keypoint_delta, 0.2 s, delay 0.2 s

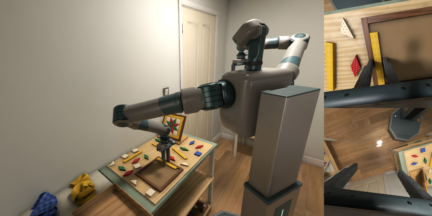R 630 231 1313, 0 100 0, -92 0 -39, 128. L -14 726 943, 0 100 0, -67 0 -75, 32. Base. Camera 763, -2 32 95, 100 6 0

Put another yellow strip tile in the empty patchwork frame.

R500500500500500500500500500 L501493500496500497502500504 B500500500
